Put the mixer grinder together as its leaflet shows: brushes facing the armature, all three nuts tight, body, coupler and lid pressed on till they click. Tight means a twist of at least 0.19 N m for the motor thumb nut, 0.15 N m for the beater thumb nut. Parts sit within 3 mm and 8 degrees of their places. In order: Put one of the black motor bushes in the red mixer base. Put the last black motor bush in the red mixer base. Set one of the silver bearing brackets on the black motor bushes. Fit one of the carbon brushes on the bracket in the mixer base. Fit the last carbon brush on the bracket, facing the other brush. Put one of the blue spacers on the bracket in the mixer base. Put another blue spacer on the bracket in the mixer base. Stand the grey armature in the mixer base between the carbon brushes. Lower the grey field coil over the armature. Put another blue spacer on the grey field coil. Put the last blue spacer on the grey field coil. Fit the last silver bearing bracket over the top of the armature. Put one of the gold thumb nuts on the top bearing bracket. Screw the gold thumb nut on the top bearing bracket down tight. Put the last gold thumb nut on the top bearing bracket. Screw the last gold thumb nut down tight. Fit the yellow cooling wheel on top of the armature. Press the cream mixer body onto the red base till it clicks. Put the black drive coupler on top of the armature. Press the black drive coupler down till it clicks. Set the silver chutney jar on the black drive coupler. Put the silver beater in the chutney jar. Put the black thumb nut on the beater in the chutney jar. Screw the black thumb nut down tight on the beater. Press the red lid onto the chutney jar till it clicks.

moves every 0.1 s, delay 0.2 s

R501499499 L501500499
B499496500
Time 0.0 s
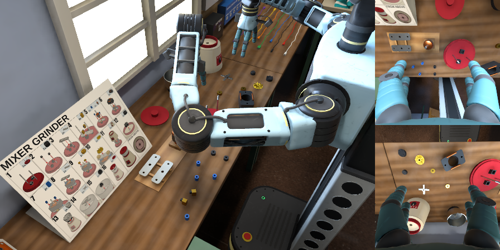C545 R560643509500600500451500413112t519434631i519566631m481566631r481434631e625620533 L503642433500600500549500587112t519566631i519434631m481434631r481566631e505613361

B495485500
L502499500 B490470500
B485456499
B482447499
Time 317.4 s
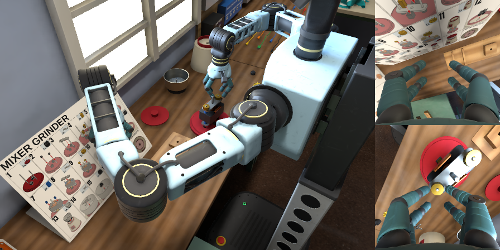C545 R530669466500600500402500478026t518479631i519521631m481520631r481480631e586618519 L448652386501600500576500565043t519530631i519470631m481471631r481530631e482609319

R509500501500547501500t500504499i500493498m500494499r500505499
R512500500500566501500t500507498i500489496m500490497r500510497e508502502
R513500498500574501500t500508497i500487495m500489496r500511496e507500502
R513500496499577500500t500509497i500486495m500490496r500510496
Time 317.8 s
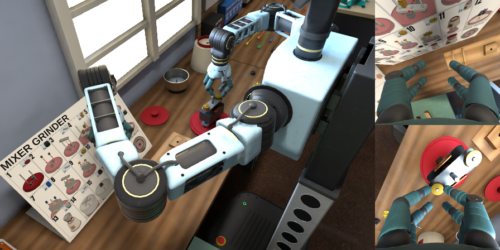C545 R531669467500600500400500494020t518482631i519518631m481516630r481484630e586618519 L448652386501600500576500565043t519530631i519470631m481471631r481530631e482609319

R512499493499577500500
R510499491499578500500m500497499
R508499490500578500500r500502500
R506499489500578500500t500507498i500487496
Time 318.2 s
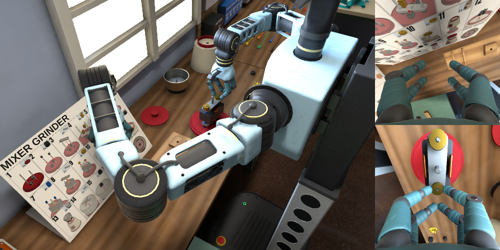C545 R534669465499600500429499570018t518483630i519517631m481507627r481493627e588619519 L448652386501600500576500565043t519530631i519470631m481471631r481530631e482609319

R503499489500574500500
R502499491499554501500i500488496m500499500r500501500
R502500495499531501500t501506498i500490496m500500501r500499500
Rt501505499i500491497m500502501
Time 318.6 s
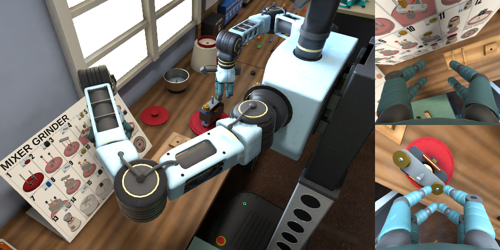C545 R536669462500600501504499600018t518483631i519517631m481507627r481493628e587621518 L448652386501600500576500565043t519530631i519470631m481471631r481530631e482609319

R502499499500504500500i500492498m500502501r500498501
Rt500504499i500493498m500503501r500497501
Rm500503501
R501500500t500503499i500494498m500504501r500496501
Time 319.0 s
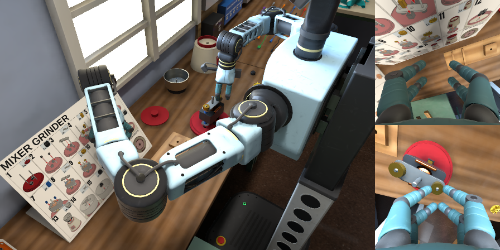C545 R536669461499600500522500598019t518482631i519518631m481509628r481492628e586622518 L448652386501600500576500565043t519530631i519470631m481471631r481530631e482609319

R501500501500498500500t500501499i500497499m500501500r500499500
R502500501500494500500t501500500i500499500m500498500r500502500
R502500503500480500500t500498500i500502500m500500499r500500499
R501500507500459500500t500496500i500504500m500503500r500497500
R500500510500440500500t500495500i500505500m500505500r500495500
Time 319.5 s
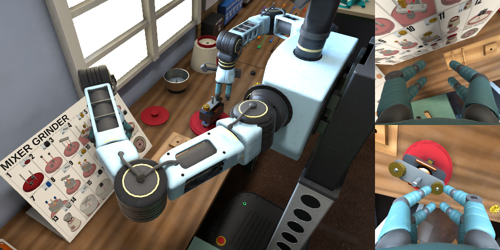C545 R536669461500600500520500598020t518481631i519518631m481511629r481489629e586622518 L448652386501600500576500565043t519530631i519470631m481471631r481530631e482609319

R498499511500429500500t500498500i500503500m500507501r500493501
R496499511501425500500m500507501r500493501
R494499510501423500500m500507501r500493501
R492499508501423500500m500505501r500494501
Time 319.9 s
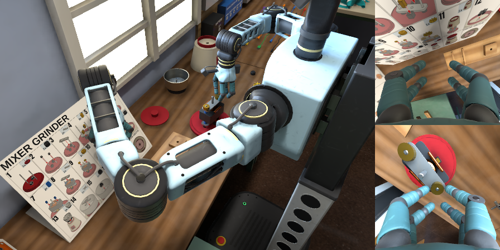C545 R536669464500600500467500594029t518477631i519522632m481515629r481486629e588620519 L448652386501600500576500565043t519530631i519470631m481471631r481530631e482609319

R490500506500422500500m500504501r500496501
R489500503500422500500r500497501
R489500501500422500500
R491499499500437500500t500505500i500494500m500496501r500503501e492493499
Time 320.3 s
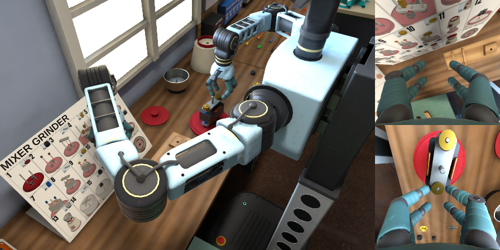C545 R533669466500600500408500538028t518478631i519523632m481521630r481479630e588619519 L448652386501600500576500565043t519530631i519470631m481471631r481530631e482609319

R496499499500464500500
R501499500500499500500r500504500
R507500501500534500500t500501500i500497499m500498500r500501500
R511500501500558501500t500504499i500492497m500494498r500505498
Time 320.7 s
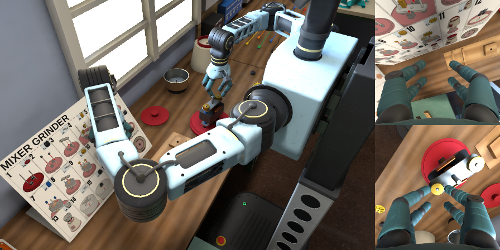C545 R530669466500600500405500468023t518481631i519520632m481520631r481480631e586617519 L448652386501600500576500565043t519530631i519470631m481471631r481530631e482609319

R513500500500571501500t500507497i500487495m500490496r500510496
R513500497500576500500t500508497i500487495m500489495r500511496
R512500495499577500500t500509497i500486495m500490496r500510497
R511499492499578500500m500494498
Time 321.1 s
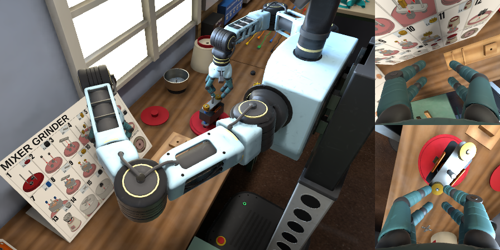C545 R532669467499600500401499515019t518482631i519518631m481514630r481485630e588618519 L448652386501600500576500565043t519530631i519470631m481471631r481530631e482609319

R509499491500578500500m500497499r500503499
R507499489500578500500m500499500
R504500488500578500500
R502500489499566501500t501508498i500487496m500501501r500500501
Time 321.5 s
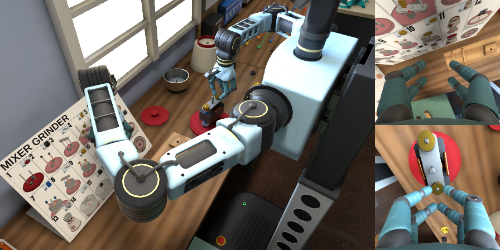C545 R535669464500600500445500584018t518483630i519518631m481506627r481493627e588620519 L448652386501600500576500565043t519530631i519470631m481471631r481530631e482609319

R500500493500543501500t501507498i500489497r500499501
R500500497500521500500t501506498i500490497m500502501r500498501
Rt501505499i499491498m500503501r500497501
Rt501503499i499493498m500504501r500496501
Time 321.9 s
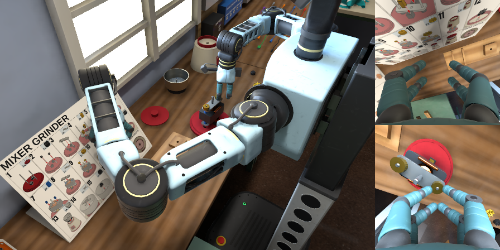C545 R536669461499600500516500599018t518483631i519517631m481507628r481492628e587622518 L448652386501600500576500565043t519530631i519470631m481471631r481530631e481609319

Ri499494498m500505501r500495501
Rt501502500i499496499m500503501r500497501
R501501501500496500500t500501500i500499500m500499500r500501500
R501501502500489500500t500499500i500501500
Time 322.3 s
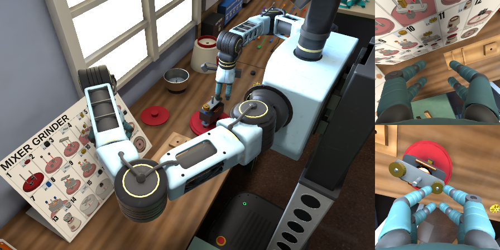C545 R536669461499600501522500598019t518482631i519517631m481511629r481489629e586622518 L448652386501600500576500565043t519530631i519470631m481471631r481530631e482609319

R501501505500470500500t500497500i500503500m500501500r500499500
R501501508500450500500t500496500i500505500m500504500r500496500
R499501511500434500500t500496500m500504500e507490504
R498501511500427500500t500499500m500507501r500494501
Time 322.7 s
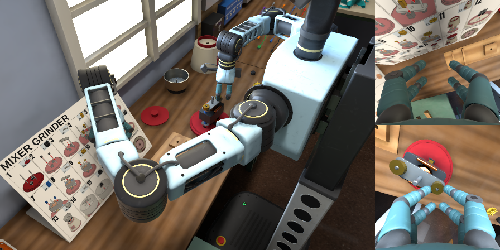C545 R536669461500600500511500599022t518481631i519519632m481511629r481489629e587622518 L448652386501600500576500565043t519530631i519470631m481471631r481530631e482609319

R495501510500425500500m500507502r500494502
R493500509501424500500m500507502r500494502
R491500507501424500500t501500500i500500499r500495501
R491499505501427500500t500499500m500503501
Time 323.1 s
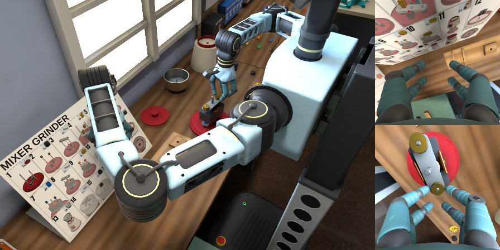C545 R535669465499600500441500581029t518478631i519523632m481517630r481483630e589619519 L448652386501600500576500565043t519530631i519470631m481471631r481530631e482609319

R493499503500447500500
R497499502500469500500
Rm500501500
R501500500
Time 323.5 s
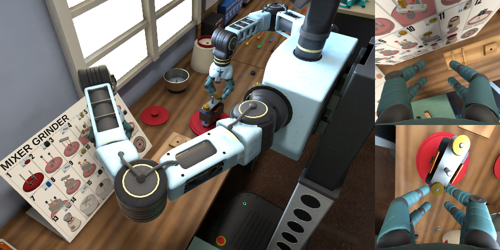C545 R532669467499600500401499515029t518477631i519523631m481521631r481478631e588618519 L448652386501600500576500565043t519530631i519470631m481471631r481530631e482609319

hold
hold
Rt500505500i500496500m500495500r500505500
hold
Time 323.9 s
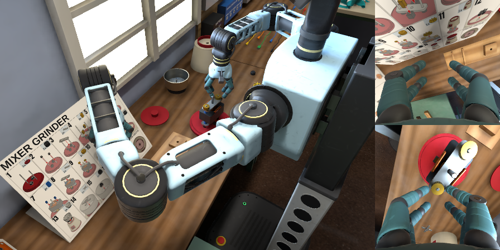C545 R531669467499600500400499504029t518477631i519523631m481522631r481478631e587618519 L448652386501600500576500565043t519530631i519470631m481471631r481530631e482609319

R501500500t500505500i500496500m500495500
Rt500505500i500496500m500495500r500505500
Rt500501500i500496500
Rt500502500i500499500m500498500r500501500
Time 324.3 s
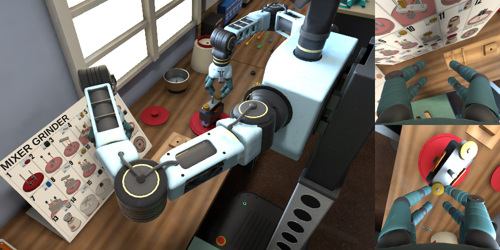C545 R531669467500600500400500505021t518482631i519520631m481518631r481482631e587618519 L448652386501600500576500565043t519530631i519470631m481471631r481530631e482609319

Rt500512495i500484494m500484493r500515494
Rt500521490i500471485m500472484r500527485
Rt500523489i500468483m500471483r500528483
Rt500518492i500474487m500485491r500515491
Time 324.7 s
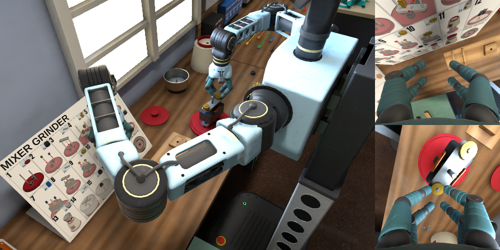C545 R531670467500600500400500505018t518483631i519518631m481509629r481490629e587618519 L448652386501600500576500565043t519530631i519470631m481471631r481530631e482609319

R501500500500504500500t500514494i500480491m500491495r500510495
R502500500500510500500i500479491
R503500500500515500500m500490495
R504500499500519500500t501516493i500478490m500488494r500512494
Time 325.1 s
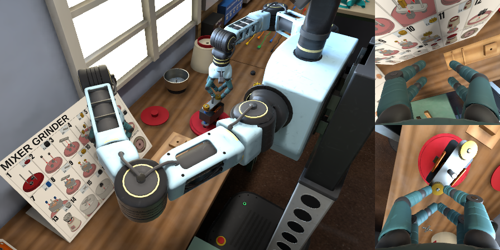C545 R532670467500600500400500506017t518484631i519517630m481505627r481494627e587618519 L448652386501600500576500565043t519530631i519470631m481471631r481530631e482609319

R504500499500520500500i500477490
R505500499500521501500r500512493
R505500499500521501500m500488493
R505500499500521500500
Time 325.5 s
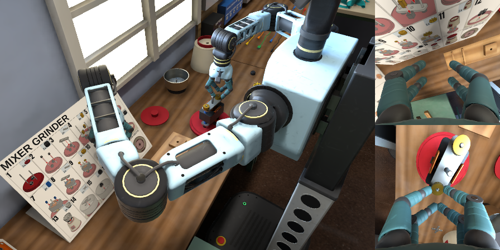C545 R532670467500600500403500525017t518483631i519517630m481505627r481494627e588618519 L448652386501600500576500565043t519530631i519470631m481471631r481530631e482609319

R504499499500518500500
R503499500500512500500
Ri500475488m500487493r500513493
hold
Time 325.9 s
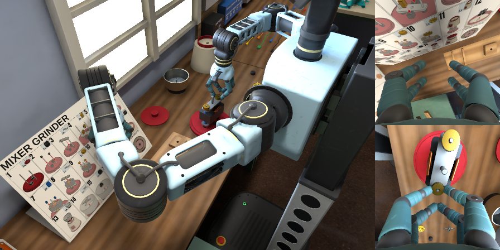C545 R533670466500600500411499545017t518484630i519518631m481505627r481494627e588619519 L448652386501600500576500565043t519530631i519470631m481471631r481530631e482609319

Rt501516493
hold
Rt501512495i500481492m500490495r500510495
Rt500504499i500493498m500497499r500503499
R501499500t500499500i500501500m500501500r500499500
Rt500497500i500503500m500503500r500497500
Rt500495500i500505500m500505500r500495500
hold
Rt500498500i500502500m500506501r500494501
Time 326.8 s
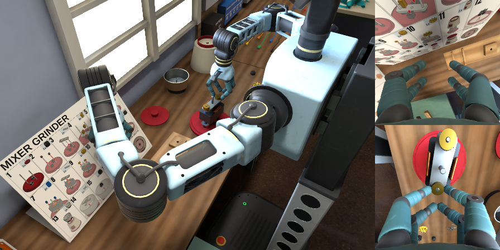C545 R533669466500600501412499548022t518482631i519520631m481507627r481492628e588619519 L448652386501600500576500565043t519530631i519470631m481471631r481530631e482609319

Rm500509502r500492502
Rm500509503r500491503
Rt501499500m500508502r500492502
Rm500506502r500495502
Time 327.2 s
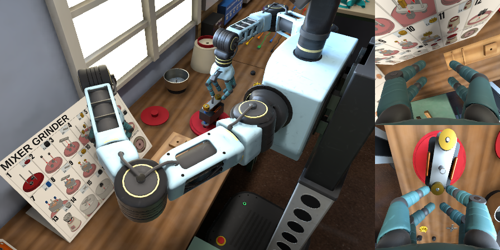C545 R533669466500600500412499548028t518478631i519523631m481513628r481486628e588619519 L448652386501600500576500565043t519530631i519470631m481471631r481530631e482609319

Rr500497501
hold
Rr500499500
hold
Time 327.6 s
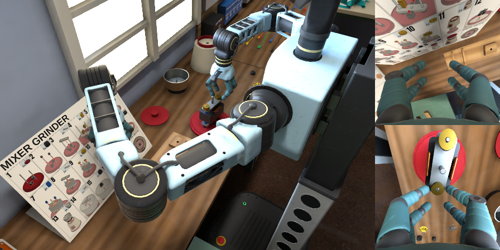C545 R533669466500600500412499548029t519477631i519523631m481521631r481479631e588619519 L448652386501600500576500565043t519530631i519470631m481471631r481530631e482609319

R501500500500498500500m500501500r500499500
R500500501500494500500
R498499502500481500500
R495499503500462500500
R494499502500457500500
R496500501500468500500
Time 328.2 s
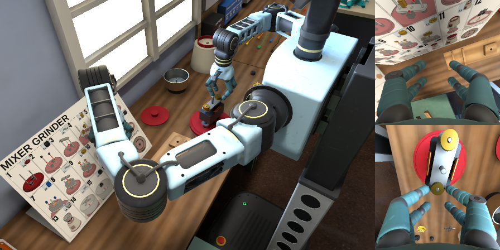C545 R533669466500600500409500542029t519477631i519523631m481522631r481478631e588619519 L448652386501600500576500565043t519530631i519470631m481471631r481530631e482609319

hold
hold
hold
hold
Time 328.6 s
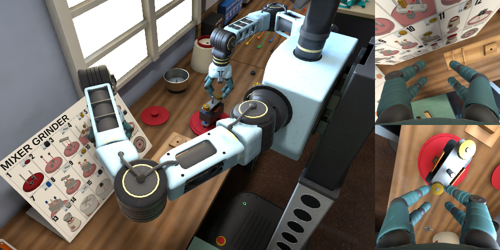C545 R531669467500600500400500506029t519477631i519523631m481523631r481478631e587618519 L448652386501600500576500565043t519530631i519470631m481471631r481530631e482609319

Rt500504500i500495500m500495500r500504500
hold
Rt500504500r500504500
R502500500t500504500m500495500r500504500
R503500500500506500500t500499500i500501500r500504500
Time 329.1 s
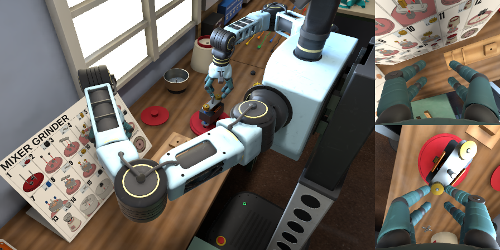C545 R531669467500600500400500505024t519480631i519520631m481520631r481480631e587618519 L448652386501600500576500565043t519530631i519470631m481471631r481530631e482609319

R503500499500512500500t500505499i500491498m500493498r500507498
R504500499500517500500t500516493i500474488m500478489r500523489
R504500499500520500500t500526487i500461477m500466478r500535478
R505500499500521500500t500526485i500461474m500469477r500531478
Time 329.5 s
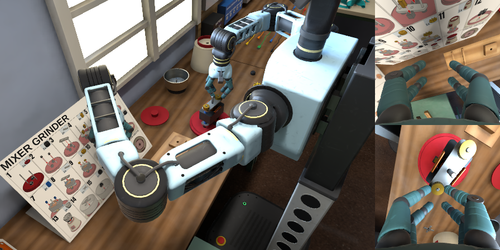C545 R532669467500600500400500510022t519481631i519519631m481515631r481485631e587618519 L448652386501600500576500565043t519530631i519470631m481471631r481530631e482609319

R505500499500521500500t500525487i500462476m500475483r500525483
R505500499500521500500t500524489i500463478m500476485r500523485
R504500499500520500500m500477485
R504500500500514500500t501523489i500464478m500477485
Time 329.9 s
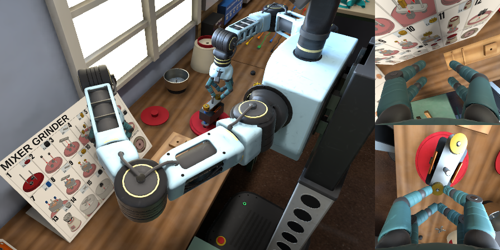C545 R533670466500600500405500531016t518484630i519517630m481505626r481495626e588619519 L448652386501600500576500565043t519530631i519470631m481471631r481530631e482609319

Rt501522489i500465479m500478486r500522486
R502500500500504500500t501522490i500466481m500479487r500521487
Rt501521490
Rm500480487r500520487
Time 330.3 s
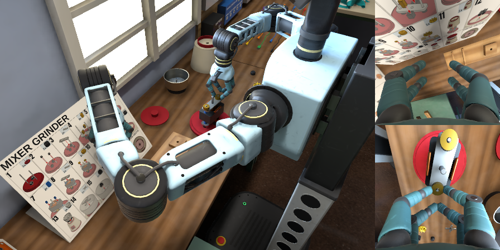C545 R533670466500600500412499547016t518484630i519517630m481505626r481495626e588619519 L448652386501600500576500565043t519530631i519470631m481471631r481530631e482609319

Rt501521491i499467482m500480488r500520488
Rt501511496i500482493m500490495r500510495
R501500501t500500499i500499500m500499500r500501500
Rt500498500i500502500m500502500r500498500
Rt500496500i500504500m500504500r500496500
Rt500497500
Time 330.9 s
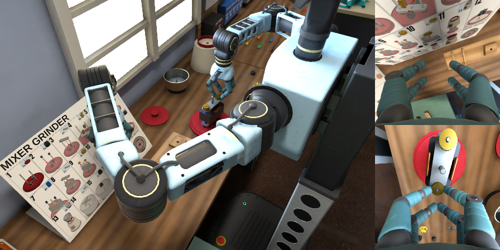C545 R533670466500600500412500548019t518483630i519518631m481506627r481493627e588619519 L448652386501600500576500565043t519530631i519470631m481471631r481530631e482609319

Rm500503500
Rm500507501r500493501
Rt501499501i500501500m500510503r500491503
Rm500510503r500490503
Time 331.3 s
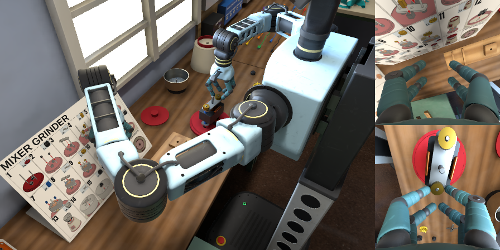C545 R533670466500600500412500548026t518479630i519521631m481509627r481490627e588619519 L448652386501600500576500565043t519530631i519470631m481471631r481530631e481609319

Rt501499501m500508503r500492503
hold
Rt500499500m500503501r500497501
Rm500502500
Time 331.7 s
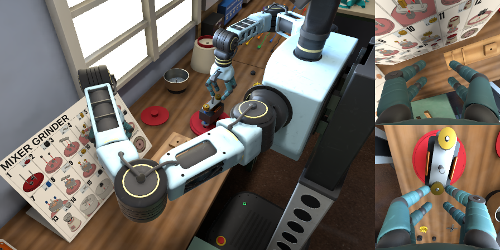C545 R533670466500600500412500548027t519478631i519522631m481520631r481480630e588619519 L448652386501600500576500565043t519530631i519470631m481471631r481530631e482609319

hold
R501499500r500499500
R501496500
R501492501
R503486505500501500500
R505483512500503500500t500494500i500507500m500507500r500494500
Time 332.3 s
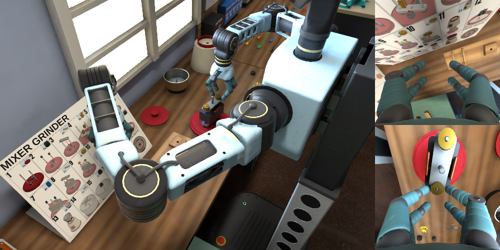C545 R533669466500600500412500548028t519477631i519522631m481522631r481478631e588619519 L448652386501600500576500565043t519530631i519470631m481471631r481530631e482609319

R510485525500507500500t500493500i500508500m500508500r500492500
R514492538500511500500e538490509
R520503551500515500500t500497500
R526513559500518500500
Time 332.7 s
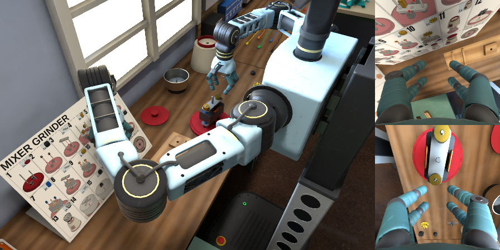C545 R535665471500600500415500552039t519472631i519528631m481528631r481473631e591617520 L448652386501600500576499565043t519530631i519470631m481471631r481530631e482609319

R532520563500520500500
R537524562500521500500
R542525559500522500500
R547526555501522500500
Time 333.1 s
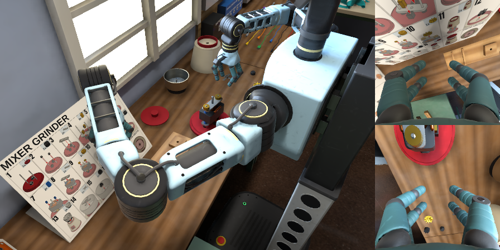C545 R542669489500600500426500567043t519470631i519530631m481530631r481470631e609615522 L448652386501600500576499565043t519530631i519470631m481471631r481530631e482609319

R552527549501522500500
R556528544501521500500
R560529538501521500500
R562529532500520499500
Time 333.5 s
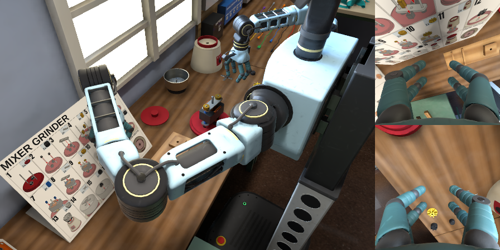C545 R557677506499600499445500583043t519470631i519530631m481530631r481470631e630613518 L448652386501600500576500565043t519530631i519470631m481471631r481530631e482609319

R560528525500518499500
R554525519500516499500
R543519513501512500500
R531513508501508500500
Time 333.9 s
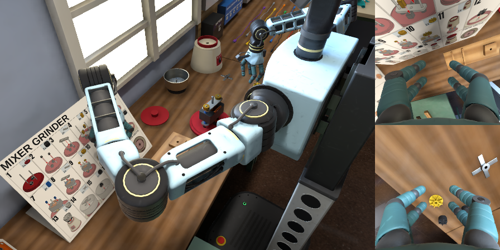C545 R576687517499600499463500593043t519470631i519530631m481530631r481470631e647608510 L448652386501600500576500565043t519530631i519470631m481471631r481530631e481609319

R518507504
R508503502500502500500
hold
hold
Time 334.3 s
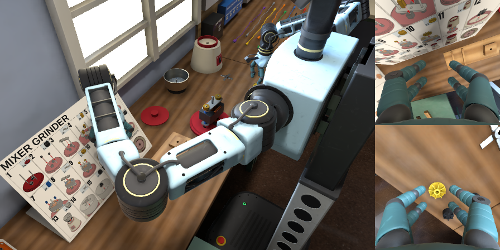C545 R585691520499600500472500596043t519470631i519530631m481530631r481470631e653604504 L448652386501600500576500565043t519530631i519470631m481471631r481530631e481609319

hold
R501499499
hold
R501500499
R501503499501500500500
R500507499
R500512498
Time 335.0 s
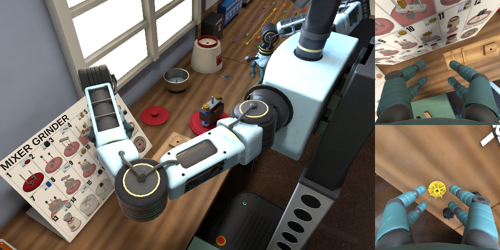C545 R586691520499600500473500596043t519470631i519530631m481530631r481470631e654604504 L448652386501600500576500565043t519530631i519470631m481471631r481530631e481609319

R501516498
R501517499
R501515499
R501511499
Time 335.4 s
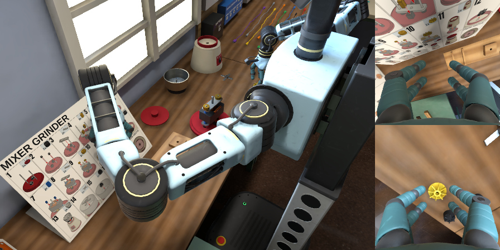C545 R586694519500600500473500596043t519470631i519530631m481530631r481470631e653604505 L448652386501600500576500565043t519530631i519470631m481471631r481530631e481609319

R501506499
hold
hold
hold
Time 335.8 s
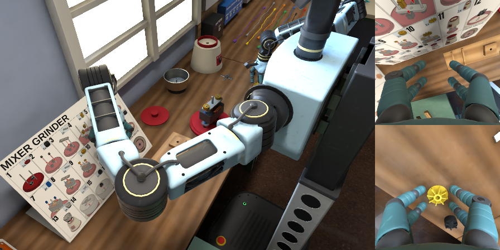C545 R586698519500600500473500596043t519470631i519530631m481530631r481470631e651605506 L448652386501600500576500565043t519530631i519470631m481471631r481530631e481609319

Rt500505500i500495500m500495500r500505500
hold
Rt500505500i500495500r500505500
Rt500505500i500495500m500495500r500505500
Rt500505500i500495500m500495500r500505500
Rt500505500i500495500m500495500r500505500
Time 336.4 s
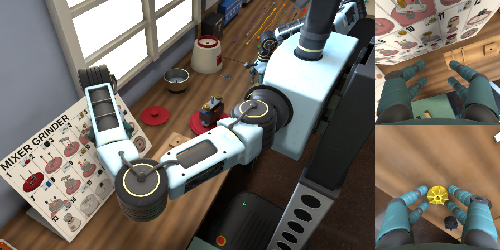C545 R586699519500600500473500596035t519475631i519526631m481526631r481474631e651606506 L448652386501600500576500565043t519530631i519470631m481471631r481530631e481609319

Rt500505500i500495500m500495500r500505500
Rt500505500i500498500m500495500r500505500
Rt500505500i500501500m500495500r500499500
Rt500505500i500502500m500495500r500498500
